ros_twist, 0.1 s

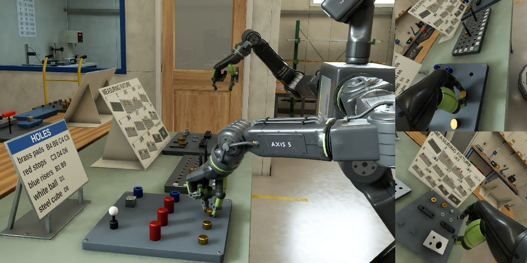R 431 -403 223, 0 0 -100, 100 9 0, 28, tips 15 17 124, 15 76 125, 6 44 75, -10 40 66, -21 39 60. L 389 322 16, 0 1 -100, -70 72 1, 5, tips 15 -32 124, 15 -61 125, 7 -44 65, -10 -41 57, -21 -41 52. Base. Camera 296 1172 399, 14 -96 -22, -99 -15 2

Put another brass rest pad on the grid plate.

right_twist: {linear: {x: 0.000, y: 0.000, z: 0.000}, angular: {x: 0.00, y: 0.00, z: 0.00}}
right_gripper: {position: 0.029}
right_thumb: {thumb_x: 0.000, thumb_y: 0.000, thumb_z: 0.000}
right_index: {index_x: 0.000, index_y: 0.000, index_z: 0.000}
right_middle: {middle_x: 0.000, middle_y: 0.000, middle_z: 0.000}
right_ring: {ring_x: 0.000, ring_y: 0.000, ring_z: 0.000}
right_little: {little_x: 0.000, little_y: 0.000, little_z: 0.000}
left_twist: {linear: {x: 0.004, y: 0.001, z: 0.030}, angular: {x: 0.00, y: 0.00, z: 0.00}}
left_gripper: {position: 0.000}
left_thumb: {thumb_x: 0.005, thumb_y: 0.010, thumb_z: 0.002}
left_index: {index_x: 0.000, index_y: 0.000, index_z: 0.000}
left_middle: {middle_x: 0.001, middle_y: -0.010, middle_z: -0.015}
left_ring: {ring_x: 0.000, ring_y: 0.000, ring_z: 0.000}
left_little: {little_x: 0.000, little_y: 0.000, little_z: 0.000}
cmd_vel: {linear: {x: 0.000, y: 0.000}, angular: {z: 0.00}}
